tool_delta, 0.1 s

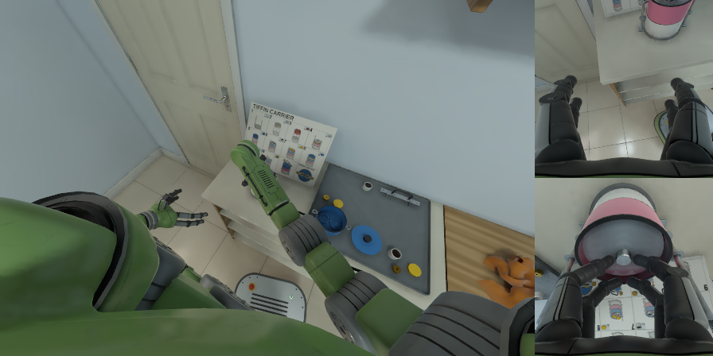R -12 663 466, 24 92 33, -80 0 60, 24, tips 18 -20 146, 18 20 146, -18 12 144, -18 -11 144. L -302 635 299, 39 68 62, 77 12 -62, 126, tips 18 74 147, 18 -74 147, -18 -74 147, -18 74 147. Base. Camera 768, 0 83 56, 100 0 0

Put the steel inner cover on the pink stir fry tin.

R500500500500500500511t500493500i500504500m500510502r500489502 L500500500500500500500 B500500500
